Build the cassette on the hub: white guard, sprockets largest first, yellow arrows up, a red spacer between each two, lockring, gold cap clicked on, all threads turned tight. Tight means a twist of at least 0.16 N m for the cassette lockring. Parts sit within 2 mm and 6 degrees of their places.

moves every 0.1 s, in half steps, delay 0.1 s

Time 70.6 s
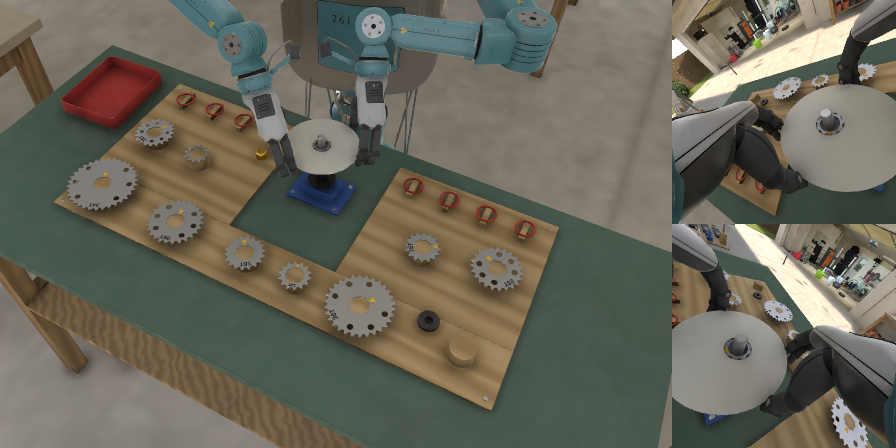C552 R479710455520598505517502402067t514505624i523588625m506586625e414641524 L514711462482598497476499597066t514495624i524412625m506415625e590667487

R500520500 L500520500
R500522502 L500522500
R502524502 L498524500
R500526500 L500524500
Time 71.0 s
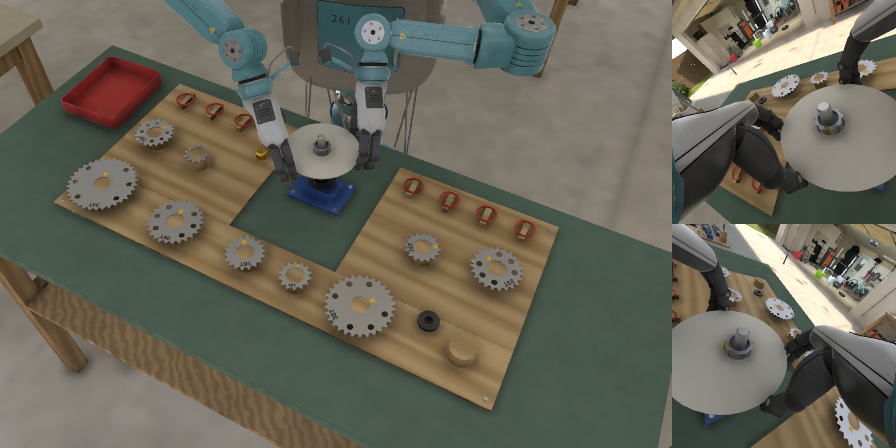C552 R479714455520598505517502402067t514505624i523588625m506586625e414643523 L514715462482598497476498597066t514495624i524412625m506415625e590670487

R500522500e495524493 L500522500
R500516500i501500500e493524495 L500516500m500499500
R498510500t501499500i501501500m500502500 L500508500t501500501i500499500m500498500
R498502500t501498500i501503500m500504500 L504502501t501502501i500497500m500495500
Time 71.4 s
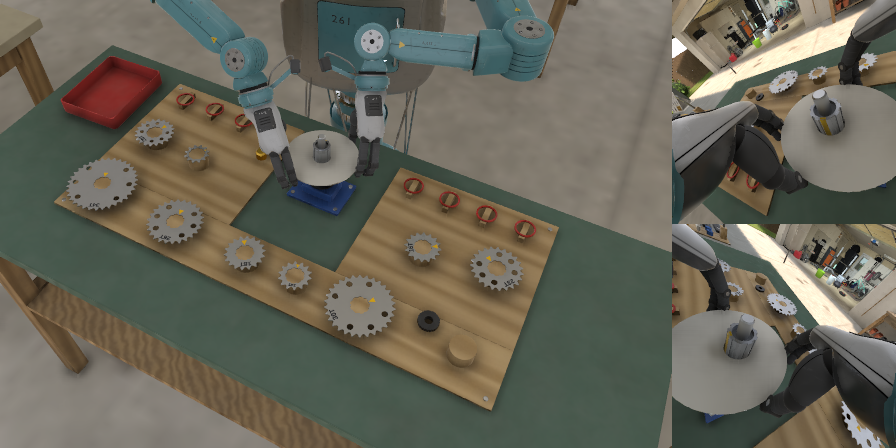C552 R479719455520598505517502402067t514505624i523588625m506586625e413647523 L514719462482598497476498597066t514495624i524412625m506414625e590671487

R496500499t501496500i501503500m500506500 L506502501t501504500i500496500m500494500
R494500499i500503500 L506500501m500495500
R492500499 L506500501i500498500
R494500499 L506500501
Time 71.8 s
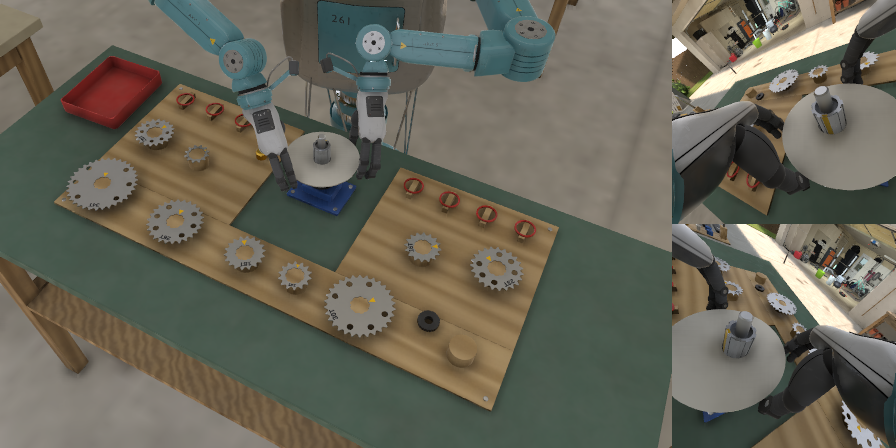C552 R478719455520598505517502402075t515502624i524592625m506592625e413647523 L515719462482598497476499597074t515498624i524409625m506409625e591672487

L504500501
hold
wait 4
R502500498
hold
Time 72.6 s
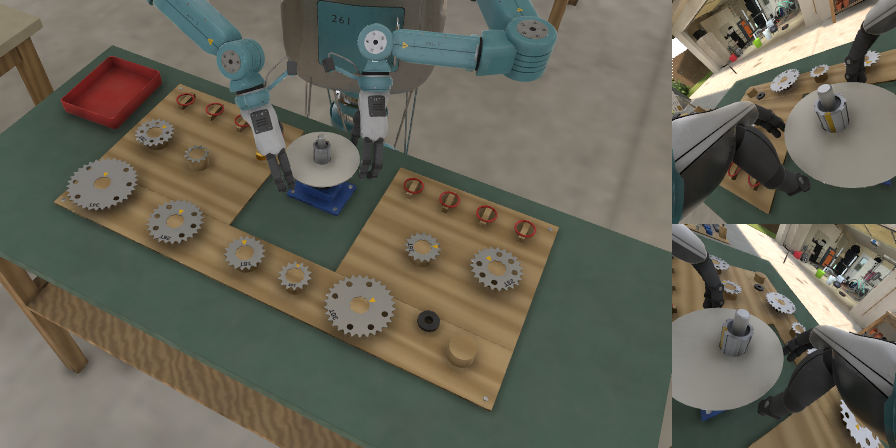C552 R478719455520598505517502402076t515501624i524592625m506592625e412647523 L515719463482598497476499597076t515499624i524408625m506408625e591672487

hold
hold
R500480500 L500482500
R500456500t500503500i500497500m500497500 L500458500t500497500i500503500m500503500e500470500
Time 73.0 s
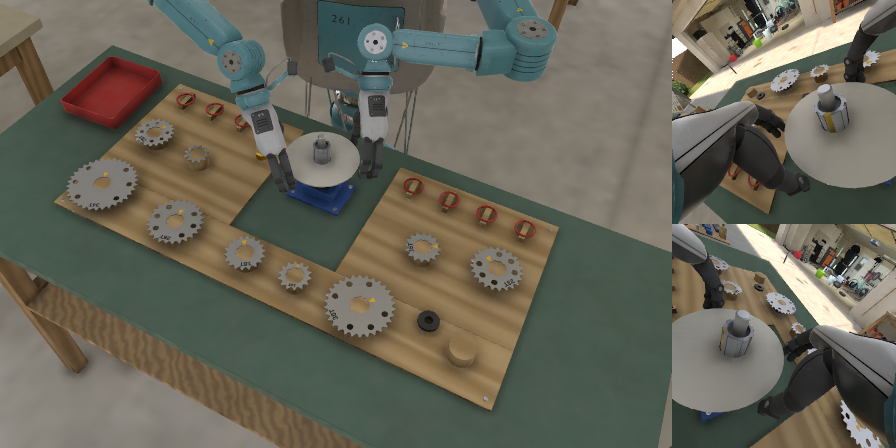C552 R478718455520598505517502402076t515501624i524592625m506592625e412647523 L515718463482598497476498597076t515499624i524408625m506408625e591671487

R498422500t500504500i500498500m500498500 L500422500t500494501i500502500m500502500e500452500
R497398495t500510501i500495501m500496500 L499398496t500497500i500502500e498446502
R488406477t500501500i500499500m500499500 L490404480m500501500e487452502
R476430453500498500500 L476428457t500501500e473462501
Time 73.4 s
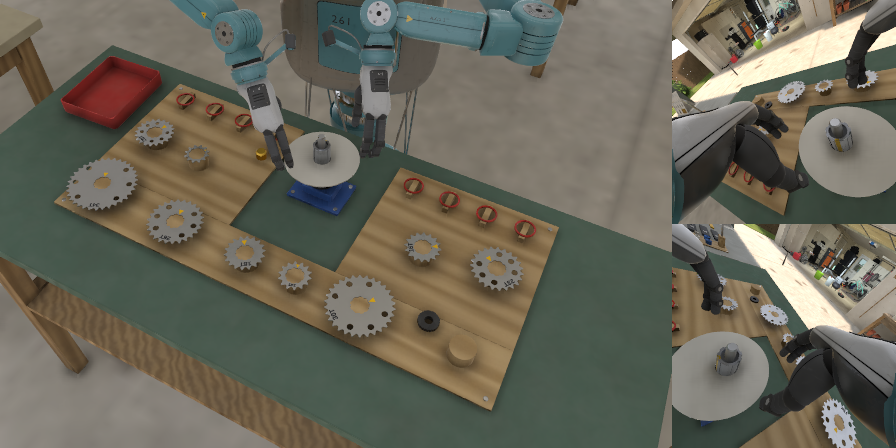C552 R477699453520598505517502402066t515508625i524588626m506589625e412640527 L515699461482598497476499597070t515495624i524410625m506410625e590661487

R460462421500496502500 L458462423500502500500e458482498
R447486396500496502500 L446486398e440496497
R442500389500496502500 L444500389498502502500e429500499
R443502393498496502500 L445502396498502502500
